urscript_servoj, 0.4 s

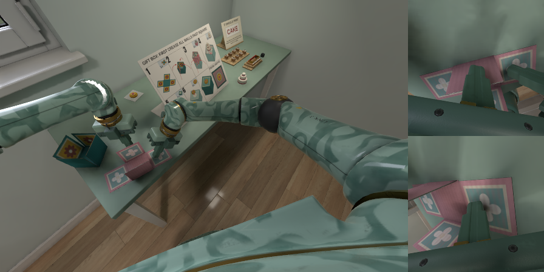R joints 70 14 -87 72 -102 63 -163, 476 64 815, -14 57 -81, 21 -78 -59, 0. L joints 86 28 -94 82 118 -99 70, 513 142 871, -12 -3 -99, -23 -97 6, 0. Torso joints 316. Base. Head -18 54. Camera 142 -22 1342, 55 -18 -81, -31 -95 0
servoj([1.2275, 0.2370, -1.5240, 1.2642, -1.7883, 1.1074, -2.8501]) # right
rq_move(255) # right
servoj([1.5038, 0.4895, -1.6349, 1.4261, 2.0568, -1.7205, 1.2299]) # left
rq_move(255) # left
set_torso([0.316])
set_base([0.000, 0.000, 0.0000])
set_head([-0.3188, 0.9500])

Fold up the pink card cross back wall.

servoj([1.2229, 0.2323, -1.5342, 1.2513, -1.7948, 1.1091, -2.8512]) # right
servoj([1.4666, 0.5897, -1.7223, 1.7191, 1.7937, -1.5750, 1.4056]) # left
rq_move(254) # left
set_base([0.000, 0.000, 0.0002])
